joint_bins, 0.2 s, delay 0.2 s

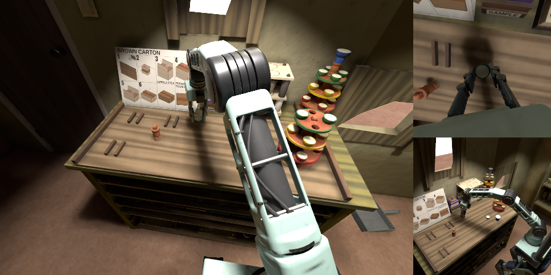R joints -29 48 -9 63 7 61 -1, 641 273 89, 14 5 -99, 36 -93 0, 39. Torso joints 267. Base. Head 8 45. Camera 1 146 605, 70 10 -71, 14 -99 0

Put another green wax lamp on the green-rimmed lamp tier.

136 112 125 141 128 130 126 52 128 128 128 128 128 128
